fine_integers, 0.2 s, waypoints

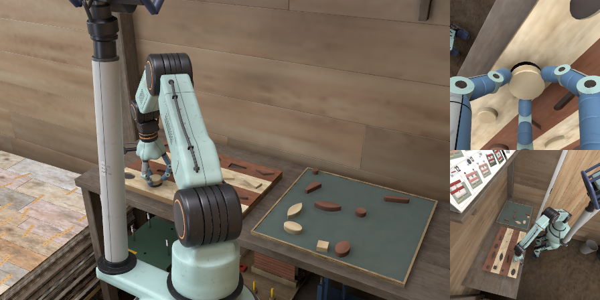R 360 475 54, 3 0 -100, 99 13 3, 41, tips 0 -27 147, 27 14 146, -24 14 146. Base. Camera -691 -475 904, 74 47 -48, 52 -85 -3
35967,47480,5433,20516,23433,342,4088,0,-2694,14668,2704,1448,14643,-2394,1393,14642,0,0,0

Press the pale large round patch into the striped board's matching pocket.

35968,47482,4633,20512,23435,368,2625,0,-2417,14580,2350,1215,14539,-1943,1122,14481,-4,1,0
